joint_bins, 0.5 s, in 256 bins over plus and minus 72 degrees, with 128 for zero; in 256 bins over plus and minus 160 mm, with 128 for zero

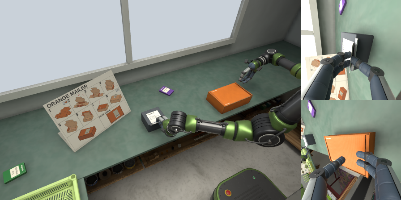R joints 10 20 65 75 -99 81, 575 -120 940, 0 59 -81, 1 -81 -59, 26, tips 0 -22 145, 12 21 146, -12 21 146. L joints 50 7 80 16 -75 -52, 516 545 896, 86 0 -50, -50 -1 -86, 0, tips 0 6 144, 12 -5 146, -12 -5 146. Torso joints 747. Base. Camera -59 877 1685, 66 -31 -68, -43 -90 0

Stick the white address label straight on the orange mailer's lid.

128 128 128 128 128 128 54 128 128 128 128 128 128 128 128 128 129 126 140 128 118 130 0 128 128 128 128 128 128 128 128 128 128 128 128 128
